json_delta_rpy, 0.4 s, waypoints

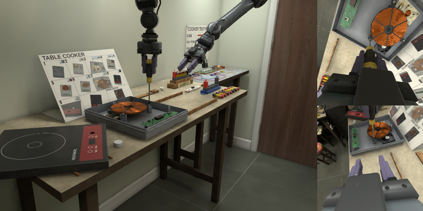R 399 -36 990, 6 84 -55, 100 -7 0, 46. L 443 179 1002, 1 0 -100, 92 38 1, 31. Base. Camera -270 1019 1195, 59 -75 -30, -78 -62 2

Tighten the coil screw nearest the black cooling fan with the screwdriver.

{"right": {"position": {"x": -0.1, "y": 0.0, "z": -0.1}, "rotation": {"roll": 0.1, "pitch": 0.0, "yaw": 0.0}}, "left": {"position": {"x": 0.2, "y": 0.4, "z": 4.8}, "rotation": {"roll": 0.3, "pitch": -0.3, "yaw": 27.1}, "grip": 0.00}}
